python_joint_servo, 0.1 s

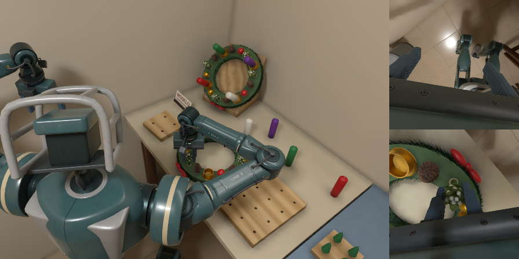R joints 95 53 -86 122 -83 96 59, 376 -192 869, 0 -1 -100, -18 98 -1, 30. L joints -4 125 40 113 -43 102 -137, 302 286 1084, 0 0 -100, 0 -100 0, 110. Torso joints 254. Base. Camera -351 -334 1716, 72 12 -68, 19 -98 2
right.servo_j([1.659, 0.918, -1.502, 2.126, -1.456, 1.668, 1.031])
right.gripper.move(0.030)
left.servo_j([-0.074, 2.190, 0.701, 1.978, -0.751, 1.772, -2.395])
left.gripper.move(0.110)
torso.move(0.254)
base.move(0.000, 0.000, 0.000)

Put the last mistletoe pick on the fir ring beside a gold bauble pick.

right.servo_j([1.658, 0.912, -1.505, 2.120, -1.455, 1.674, 1.031])
right.gripper.move(0.045)
